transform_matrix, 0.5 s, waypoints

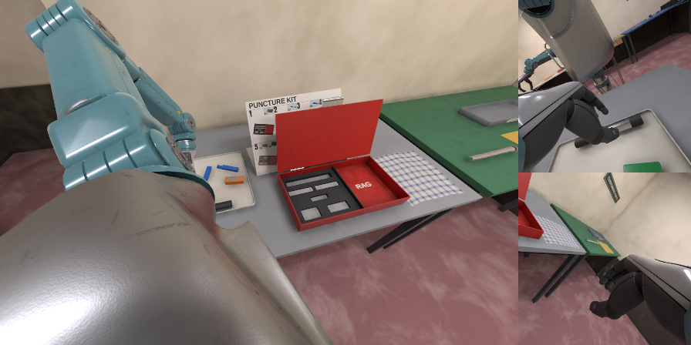R 540 -251 174, 34 3 -94, 94 9 34, 37, tips 15 21 124, 21 73 125, 4 73 125. L 81 481 98, -27 -15 -95, 11 98 -19, 20, tips 16 -23 125, 15 -71 126, 7 -44 74. Base. Head 57 49. Camera 104 65 581, 36 55 -75, 84 -54 0
right matrix: -0.099 0.935 0.339 0.540 0.995 0.093 0.033 -0.251 0.000 0.341 -0.940 0.174; gripper: 0.037; thumb: 0.015 0.021 0.124; index: 0.021 0.073 0.125; middle: 0.004 0.073 0.125
left matrix: -0.958 0.108 -0.266 0.081 0.153 0.976 -0.155 0.481 0.243 -0.189 -0.951 0.098; gripper: 0.020; thumb: 0.016 -0.023 0.125; index: 0.015 -0.071 0.126; middle: 0.007 -0.044 0.074
base: 0.000 0.000 0.000
head: 0.994 0.853

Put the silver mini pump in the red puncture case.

right matrix: -0.099 0.935 0.340 0.540 0.995 0.093 0.034 -0.251 0.000 0.341 -0.940 0.174
left matrix: -0.907 0.301 -0.295 0.109 0.345 0.932 -0.109 0.436 0.243 -0.200 -0.949 0.069; thumb: 0.015 -0.023 0.125
head: 0.993 0.853
